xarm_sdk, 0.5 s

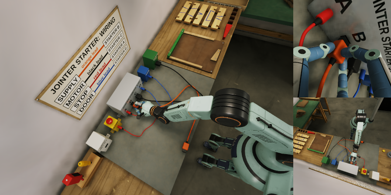R 715 64 64, 87 -4 -50, 23 -85 47, 19, tips 0 -24 146, 5 3 140, -19 13 145. Base. Camera 415 275 908, 29 -31 -91, -87 -48 -11
arm.set_servo_cartesian([714.7, 64.4, 64.4, 136.4, -46.7, 50.1])
arm.set_gripper_position(112)
arm.move_thumb(0.0, -23.6, 145.5)
arm.move_index(5.2, 2.8, 139.5)
arm.move_middle(-18.7, 12.6, 145.1)
base.move(0.0, 0.0, 0.0)

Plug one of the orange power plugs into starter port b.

arm.set_servo_cartesian([734.3, 64.2, 62.4, 136.4, -46.7, 50.0])
arm.set_gripper_position(24)
arm.move_thumb(-1.0, 12.3, 122.5)
arm.move_index(-2.9, -4.3, 134.2)
arm.move_middle(13.1, -20.6, 112.1)
base.move(-0.2, 0.0, 0.0)
